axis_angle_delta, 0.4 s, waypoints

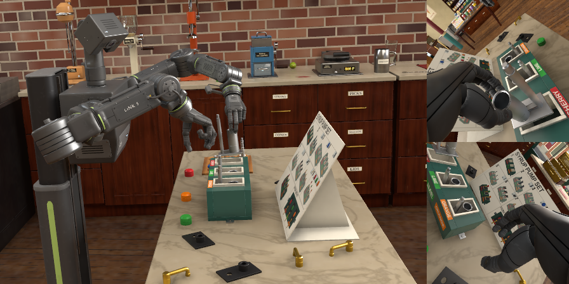R 391 -332 1052, 0 1 -100, 85 52 0, 41, tips 13 12 105, 20 66 106, 5 66 105, -8 34 55, -18 32 50. L 484 39 1007, -1 -9 -100, -16 98 -8, 27, tips 13 -20 104, 20 -60 105, 5 -58 105, -9 -36 47, -18 -35 43. Base. Camera 486 -1825 1448, -3 97 -25, 100 2 -5

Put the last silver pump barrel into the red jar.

right position: 0.0 0.0 0.0; gripper: 4.2; thumb: 0.0 -0.1 0.0; index: 0.0 0.0 0.0; middle: 0.0 0.0 0.0; ring: 0.0 0.0 0.0; little: 0.0 0.0 -0.1
left position: -0.5 -0.4 -0.6; rotation: -0.09 0.23 -0.97 1.1; gripper: 1.2; thumb: 0.2 -2.3 -0.8; index: -0.1 1.2 -0.3; middle: 0.0 1.1 -0.4; ring: 0.0 0.0 0.0; little: 0.1 0.1 0.1
base: 0.0 0.0 0.0
